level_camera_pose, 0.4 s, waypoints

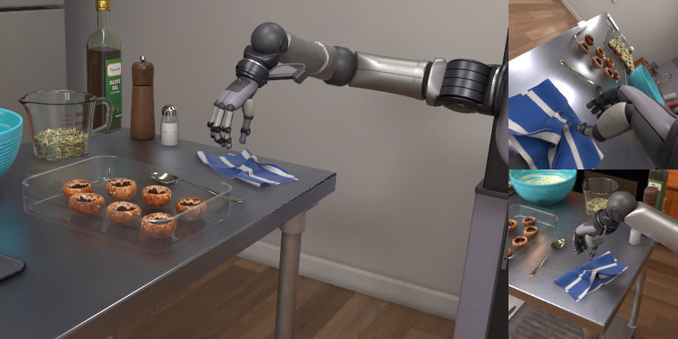R -19 333 1228, 0 100 0, -67 0 -74, 29, tips 13 19 104, 18 60 106, 3 60 106, -11 58 102. Camera 1328, 2 30 95, 100 -5 0
R495583557500600500433500426029t500500500i500500500m500500500r500500500

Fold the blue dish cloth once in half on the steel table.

R498579567500600500415500447030t500499500m500501500r500504500
